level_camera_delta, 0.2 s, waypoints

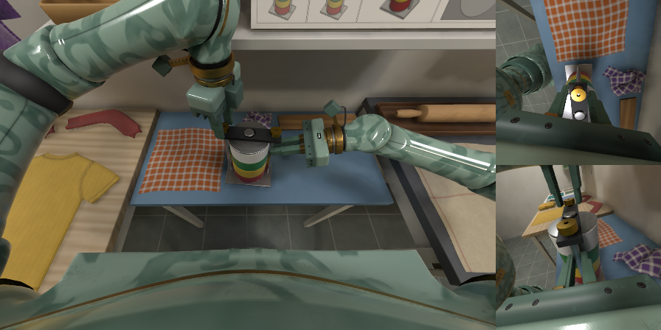R 71 357 247, -94 34 7, 8 0 100, 13. L -55 288 259, 0 100 0, 37 0 93, 36. Base. Camera 505, 0 88 48, 100 0 0

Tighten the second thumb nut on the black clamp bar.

R501500499501499499496 L500500500500447500500 B500500500
